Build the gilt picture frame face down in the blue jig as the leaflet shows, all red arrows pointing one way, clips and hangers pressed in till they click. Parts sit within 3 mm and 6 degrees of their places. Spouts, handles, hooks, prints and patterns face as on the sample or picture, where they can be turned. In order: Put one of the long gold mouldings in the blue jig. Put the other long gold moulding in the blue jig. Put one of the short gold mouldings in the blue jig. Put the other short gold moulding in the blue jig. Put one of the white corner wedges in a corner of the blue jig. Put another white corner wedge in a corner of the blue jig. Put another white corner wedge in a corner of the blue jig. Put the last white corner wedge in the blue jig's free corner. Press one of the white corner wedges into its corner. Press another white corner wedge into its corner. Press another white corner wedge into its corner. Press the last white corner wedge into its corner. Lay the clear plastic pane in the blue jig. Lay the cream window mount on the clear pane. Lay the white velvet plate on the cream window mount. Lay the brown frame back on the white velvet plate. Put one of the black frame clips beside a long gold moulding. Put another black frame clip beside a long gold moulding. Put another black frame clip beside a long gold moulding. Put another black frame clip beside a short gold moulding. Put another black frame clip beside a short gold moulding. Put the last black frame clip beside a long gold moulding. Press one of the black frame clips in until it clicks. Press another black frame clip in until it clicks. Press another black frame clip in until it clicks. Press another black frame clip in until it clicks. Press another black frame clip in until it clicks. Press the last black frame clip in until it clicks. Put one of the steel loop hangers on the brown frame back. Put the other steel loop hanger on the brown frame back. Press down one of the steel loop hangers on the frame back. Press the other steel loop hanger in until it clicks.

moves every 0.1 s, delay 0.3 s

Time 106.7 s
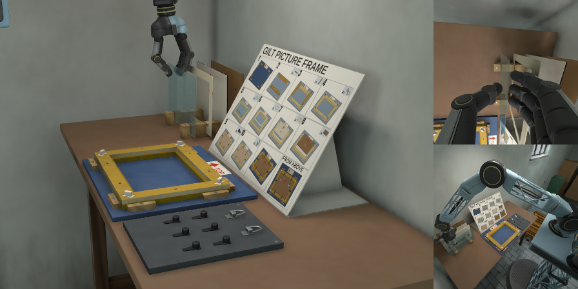C518 R459590722510599504592489537011t500482676i530517679m500516679r470516678e422440642

Rt500502499i500498499m500498499r500498499
Rt500509495i500495497m500495497r500495497
Rt500517491i500492496m500491496r500491496
R500498500t500521489i500490495m500489495r500489495
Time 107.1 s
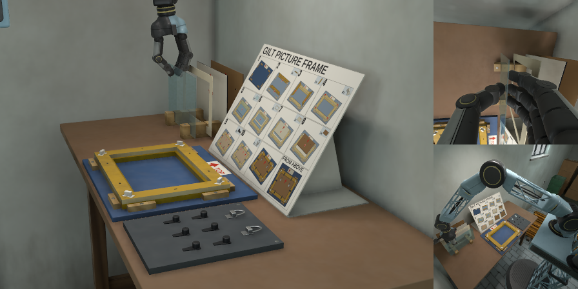C518 R459590722510599504592489537000t500487677i530510679m500510679r470510679e422440642

R500490499
R500482499i500490496m500489495
R500476500r500489495
R500474498
R499472489499500501500
